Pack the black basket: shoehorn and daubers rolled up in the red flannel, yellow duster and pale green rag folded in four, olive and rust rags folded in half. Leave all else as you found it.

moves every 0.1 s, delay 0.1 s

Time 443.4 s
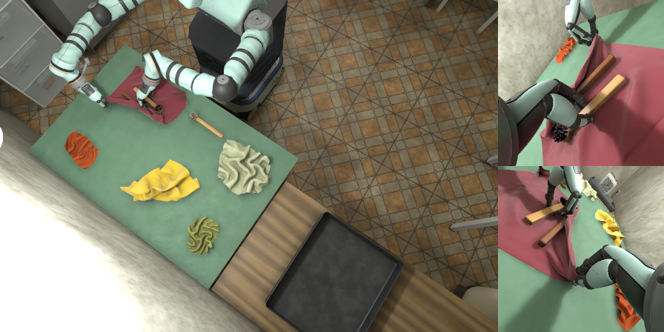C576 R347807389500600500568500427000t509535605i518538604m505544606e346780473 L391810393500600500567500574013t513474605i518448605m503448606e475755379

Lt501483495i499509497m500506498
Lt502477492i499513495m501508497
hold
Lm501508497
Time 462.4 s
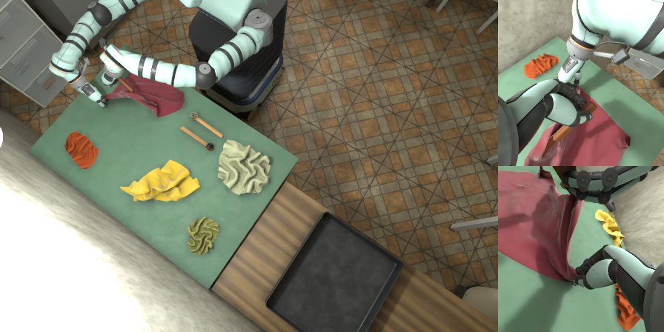C576 R347807389500600500568500427000t509535605i518537604m505544606e347780474 L367783406500584554569461561007t513469604i518450605m503449605e457754391

L507490496504499508500
L508489495504498509500
L508489495504498510500
L508488495505498510500
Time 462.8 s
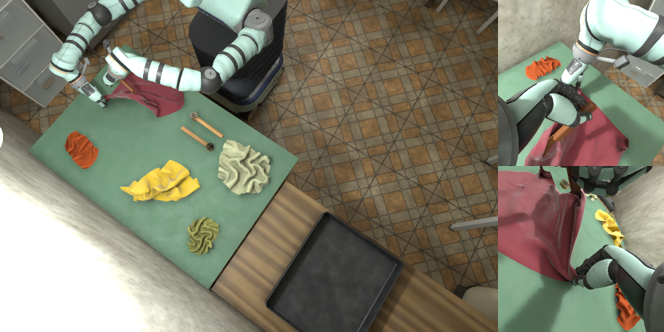C576 R347807389500600500568500427000t509535605i518537604m505544606e347780474 L369779404490581558572466560007t513469604i518450605m503449605e464757385

L508488495505498510500
L507489495505499510500
L507489495505499510500
L508489495505498509500
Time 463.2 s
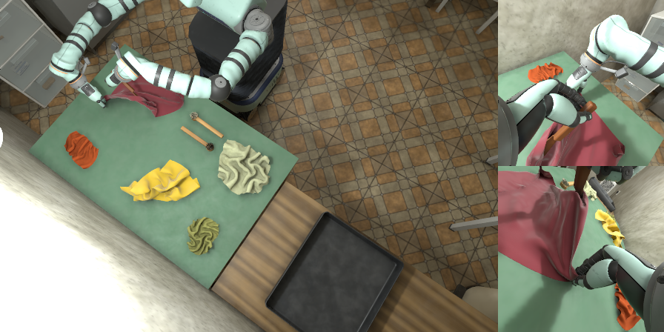C576 R347807389500600500568500427000t509535605i518537604m505544606e347780474 L371775402476574563575473560007t513469604i518450605m503449605e472761379

L508489496505498509500
L507489496505498510500e514508492
L507488495505497510500e514508493
L508488495505497509500
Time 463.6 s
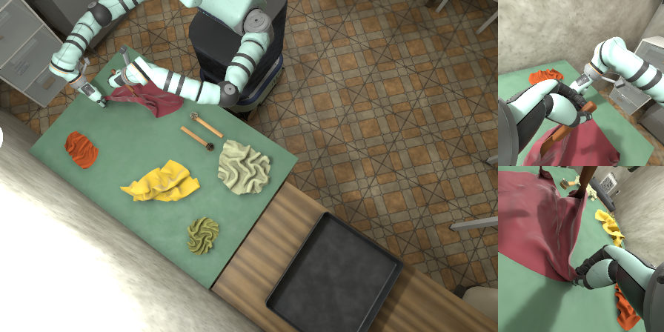C576 R347807389500600500568500427000t509535605i518537604m505544606e346780473 L374770400463564567577480561007t513469604i518450605m503449605e479764376

L508487496505497509500
L507489496505497509500
L506489495505497510500
L506488496505498510500
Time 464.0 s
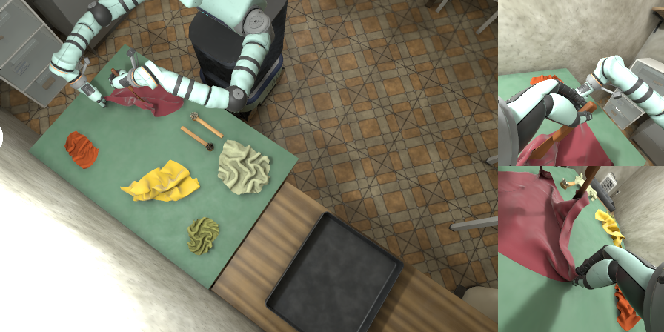C576 R347807389500600500568500427000t509535605i518537604m505544606e347780473 L376765397452553569576486563007t513469604i518450605m503449605e485767374

L507488496505498509500
L507488496505497509500
L507489497505497509500
L505493499503498506500
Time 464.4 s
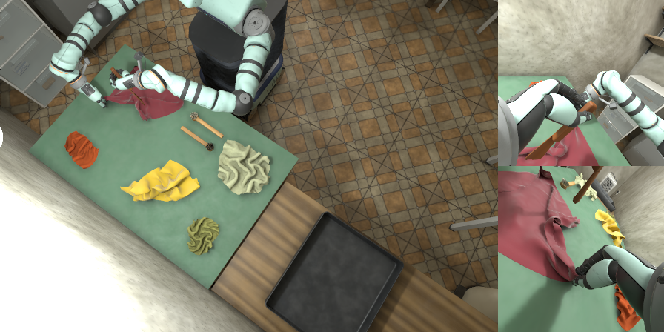C576 R347807389500600500568500427000t509535605i518537604m505544606e347780473 L378760395442540571575492566007t513469604i518450605m503449605e490771372

L502497500
hold
hold
hold
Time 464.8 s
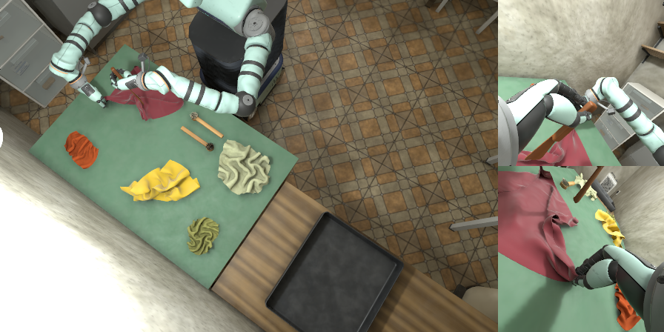C576 R347807389500600500568500427000t509535605i518537604m505544606e347780473 L379759395440537571574494567007t513469604i518450605m503449605e491772372

hold
hold
L500499502
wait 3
L506499497498500496500
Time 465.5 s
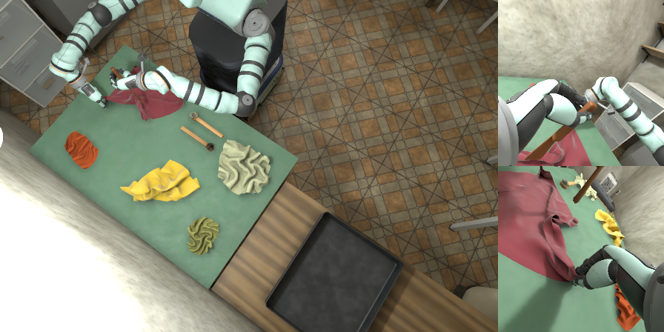C576 R347807389500600500568500427000t509535605i518537604m505544606e347780473 L379759395440537571574494567007t513469604i518450605m503449605e490772372

L512500492495500492500
L516502488493500489500
L517503487492500487500
L518503486492500486500
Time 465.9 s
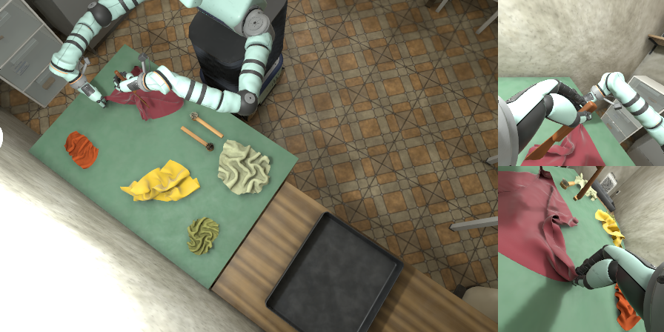C576 R347807389500600500568500427000t509535605i518537604m505544606e347780473 L384761391445550567573489567007t513469604i518450605m503449605e494766372

L518502486491500486500
L518502486491501486500
L518503486491501486500
L517504486491500486500
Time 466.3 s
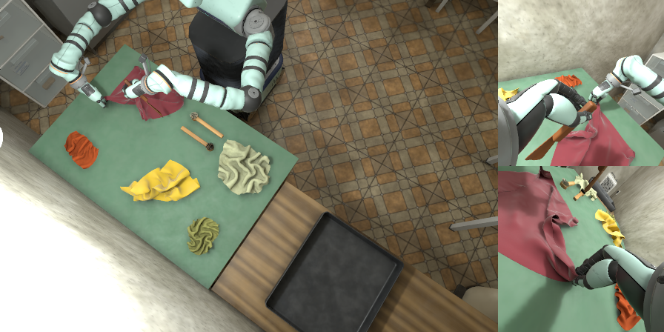C576 R347807389500600500568500427000t509535605i518537604m505544606e347780473 L392764384458568560571483569007t513469604i518450605m503449605e496759372

L516506485492500486500
L517509483494500486500
L518512481496501486500
L518515479497501486500
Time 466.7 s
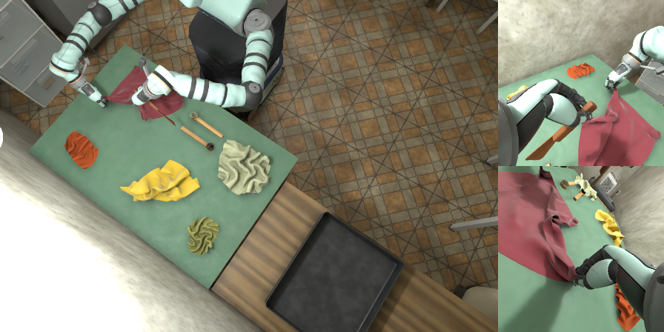C576 R347807389500600500568500427000t509535605i518537604m505544606e347780473 L400768376474581552566475571007t513469604i518450605m503449605e497755373

L517516479498501487500
L517517480498501487500
L517517480497501486500
L516517480497500486500
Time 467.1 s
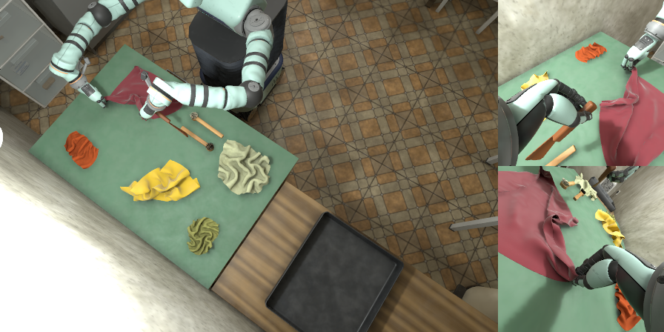C576 R347807389500600500568500427000t509535605i518537604m505544606e347780473 L408776366492586550561464570007t513469604i518450605m503449605e496754373

L516517480497500486500
L517518480497501486500
L517518480497501487500
L515520481498501487500
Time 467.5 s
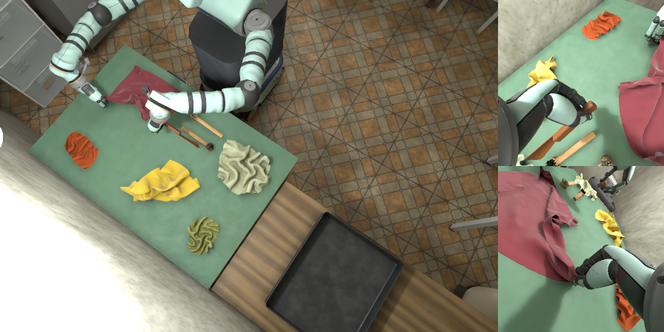C576 R347807389500600500568500427000t509535605i518537604m505544606e347780474 L416785357511587547554455571007t513469604i518450605m503449605e493755373

L514522483499501488500
L511523487501500491500
L508522491503499495500
L506520494503499497500
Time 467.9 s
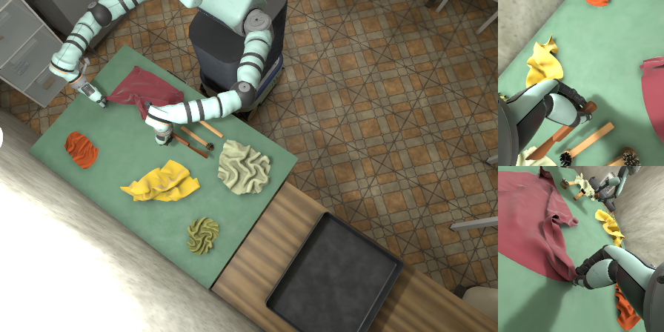C576 R347807389500600500568500427000t509535605i518537604m505544606e347780474 L421795349525584548546446570007t513469604i518450605m503449605e490758373

L505517496502500497500
L503509499
L501501501
hold
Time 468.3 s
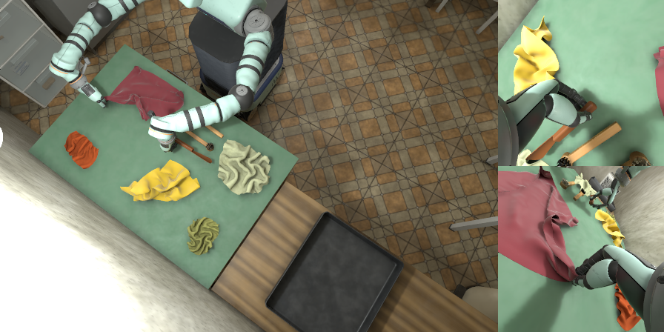C576 R347807389500600500568500427000t509535605i518537604m505544606e346780474 L423802348527582551544443569007t513469604i518450605m503449605e489761373

hold
L500506501498501500500
L500513501497502499500t502472486i499519491m501511495
L500512500497502499500
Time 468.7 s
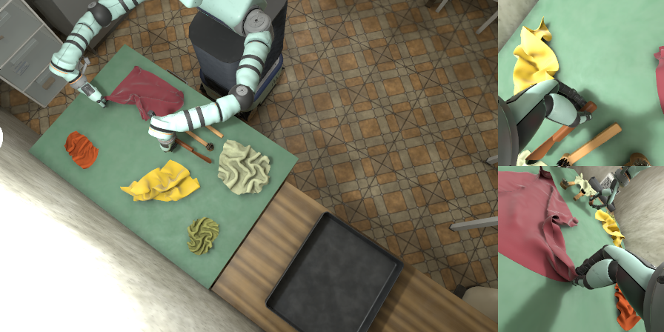C576 R347807389500600500568500427000t509535605i518537604m505544606e347780474 L422804348528583549545444570007t513469604i518450605m503449605e489763373

L500509500497501500500
L501504501498501500500
L501500502
hold
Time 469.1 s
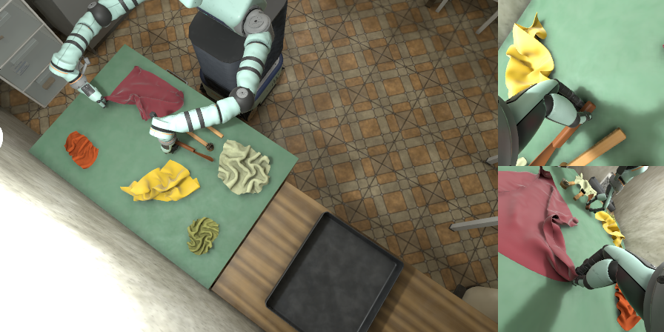C576 R347807389500600500568500427000t509535605i518537604m505544606e347780474 L422808347530584546546446570007t513469604i513450605m502451605e489764373

L501498501
Lt501478491i503517493m501507497
Lt500492498i501505499m500503499
Lt500501500i500499500m500499500
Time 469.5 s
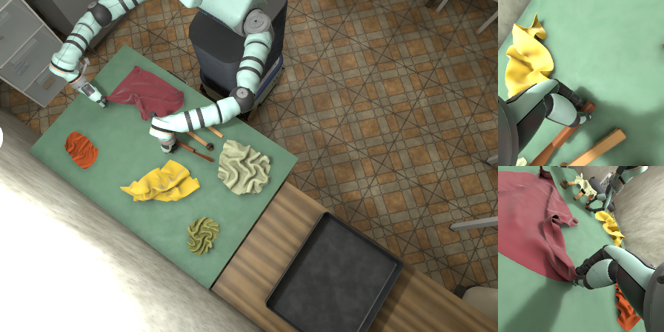C576 R347807389500600500568500427000t509535605i518537604m505544606e347780474 L422808347530584546546446570008t512470605i514450605m502450605e489764373

Li499498500m500499500
Lt500501500i499498500m500498500
Lt500501500i499498500m500498500
Lt500506499i499495499m500495499
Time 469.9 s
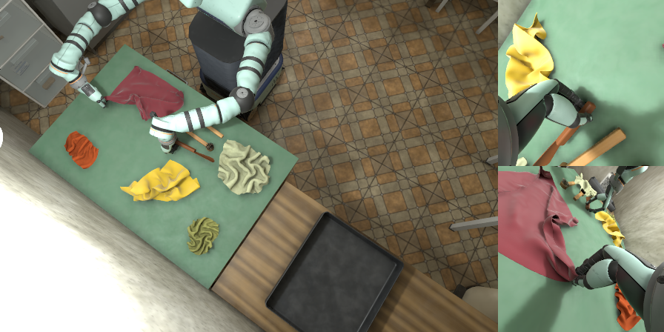C576 R347807389500600500568500427000t509535605i518537604m505544606e347780474 L422808347530584546546446570012t512472605i513447605m502448606e489764373

Lt500512499i500489499m500490499
Lt500515500i502486500m500487500
Li502490500
Li503495500m501494500
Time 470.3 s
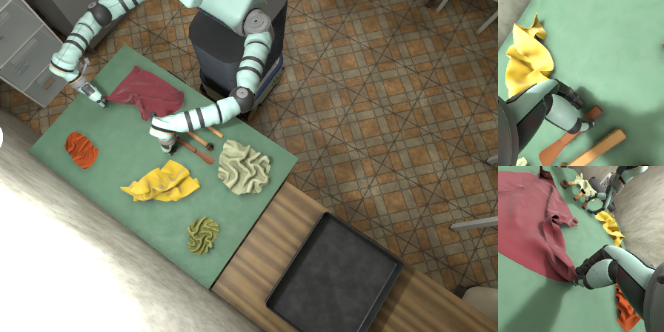C576 R347807389500600500568500427000t509535605i518537604m505544606e347780474 L422807347530584545546446570036t512486604i514437605m502436605e489764373

Li503496501
Li503496501m502497500
Li503496501m501497501
Li503495501m501497501
L500499501499500501500
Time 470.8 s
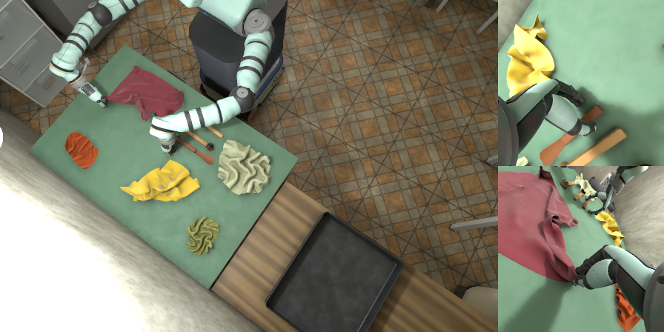C576 R347807389500600500568500427000t509535605i518537604m505544606e347780473 L422807347529584545546446571041t512488605i518435605m504434605e489764373

L499498500498500502500
L499497499497500502500i501495500m500497500
L500496499496500502500
L500495499495500503500i500496500m499501500
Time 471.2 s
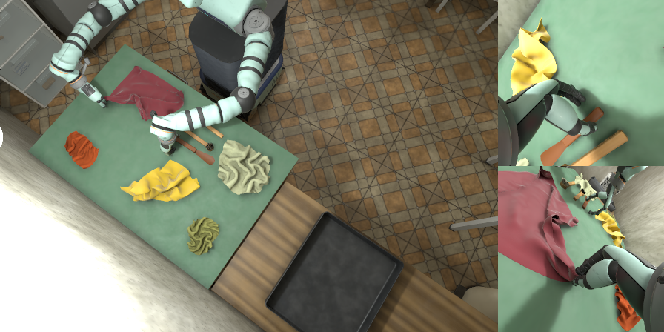C576 R347807389500600500568500427000t509535605i518537604m505544606e347780473 L422807346527587541547451573044t512488605i519431606m504431605e491764372

L499495500495500503500i499500500
L500495500496500503500i498503500
L500496499497500502500
hold
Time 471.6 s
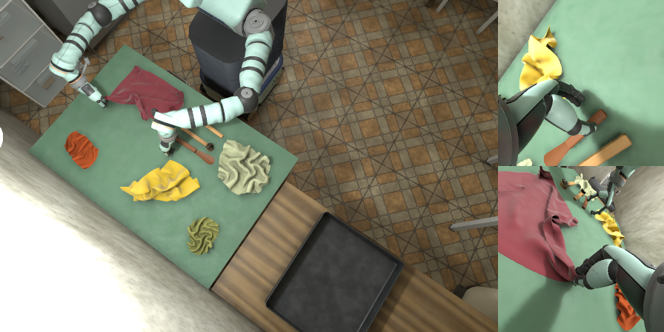C576 R347807389500600500568500427000t509535605i518537604m505544606e346780474 L421805345523590536549457576043t512488605i518432606m503433606e493763372

hold
hold
L498488505498506502500t501498500i500502500m500501500
L495479508496511504500t501493499i500505499m500503499
L492479510495513505500t501497500i500502500m500501500
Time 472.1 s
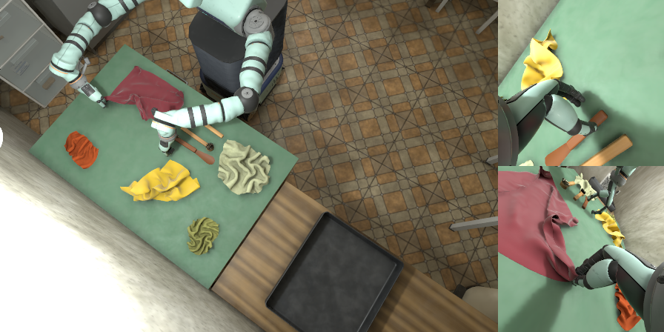C576 R347807389500600500568500427000t509535605i518537604m505544606e346780474 L420803346524592532554460574041t512487605i517434606m503433606e494762372

L490483512496514505500t500501500i500499500
L490489511497515505500
L491493510498515505500
L492496510499515505500
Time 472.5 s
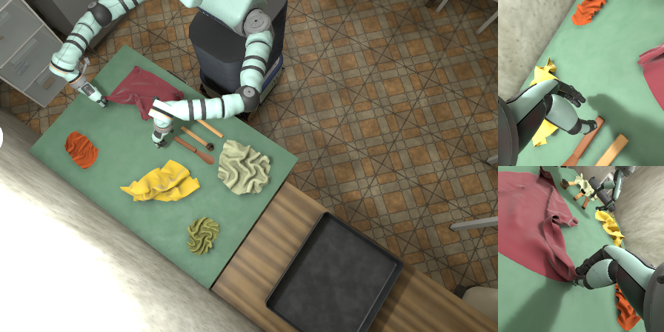C576 R347807389500600500568500427000t509535605i518537604m505544606e347780473 L415797350523595522572469562039t513486604i517434605m503434605e494762372

L492497510499516505500
L491498511499516505500
L490498512499515505500
L489499512499515504500
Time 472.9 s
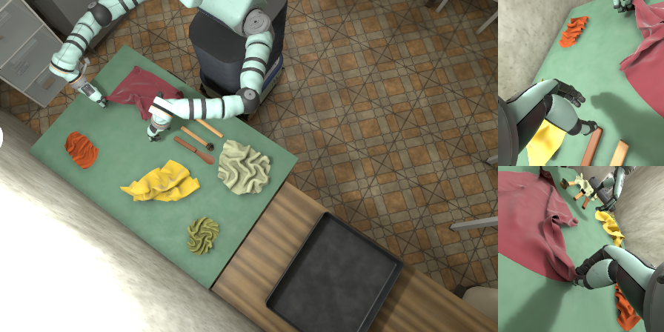C576 R347807389500600500568500427000t509535605i518537604m505544606e347780473 L411796354520597515587476543040t513487604i517434605m503434606e494766372

L489499511499515505500
L490499511499515505500
L491498511499515505500
L490498511499515505500
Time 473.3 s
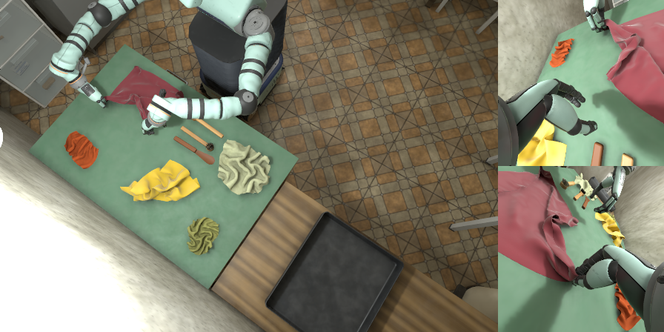C576 R347807389500600500568500427000t509535605i518537604m505544606e347780473 L406796359516598509596483522040t513487604i517434605m503434606e491769372

L490499511499515505500
L490499511499515505500
L491498511499515505500
L491498511499515505500
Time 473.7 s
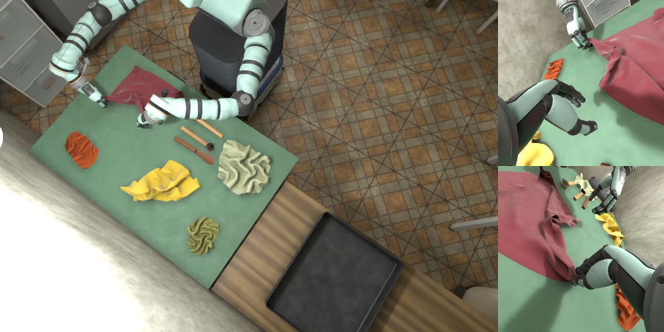C576 R347807389500600500568500427000t509535605i518537604m505544606e347780474 L401796363510599504600490499040t513487604i517434605m503434606e488772373

L491499511499515505500
L491500511499515505500
L491500510499515505500
L492502510499516504500
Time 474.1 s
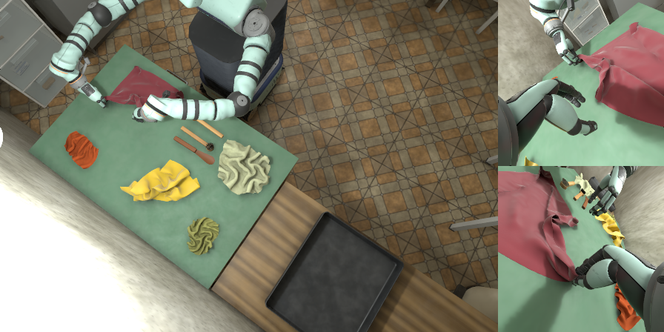C576 R347807389500600500568500427000t509535605i518537604m505544606e347780474 L396797367503600501597497476040t513487604i517434605m503434606e484776374

L492503510499516502500
L492504510500516501500
L493505510500516501500
L493507510500516500500
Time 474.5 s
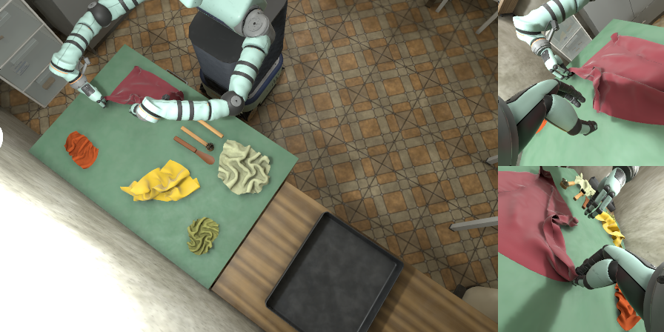C576 R347807389500600500568500427000t509535605i518537604m505544606e347780474 L392799371500600500588500453040t513487604i517434605m503434606e478778376

L494508509500515500500
L494508509500515500500
L495507508500515500500
L497503506499509500500
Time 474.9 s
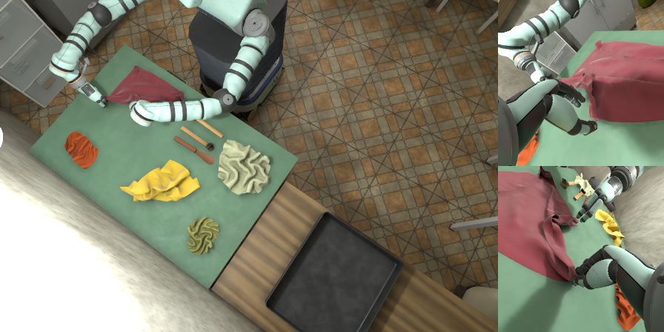C576 R347807389500600500568500427000t509535605i518537604m505544606e347780474 L389803375500600501574500433040t513487604i517434605m503434606e470779380

hold
L502498501500500500500
hold
hold
